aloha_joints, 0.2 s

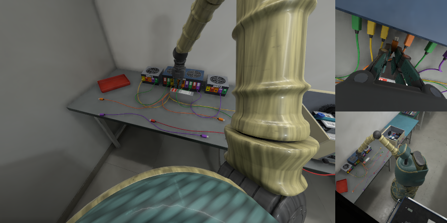R joints 147 14 -11 104 -8 -41 32, 709 -417 58, -1 1 -100, -68 -73 0, 12. Torso joints 478. Base. Head -27 46. Camera 122 -37 527, 62 -31 -72, -45 -89 0
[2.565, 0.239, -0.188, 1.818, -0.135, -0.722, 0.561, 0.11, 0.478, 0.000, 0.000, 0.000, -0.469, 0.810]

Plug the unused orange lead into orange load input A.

[2.557, 0.245, -0.190, 1.800, -0.136, -0.731, 0.556, 0.00, 0.478, 0.000, 0.000, 0.000, -0.466, 0.810]
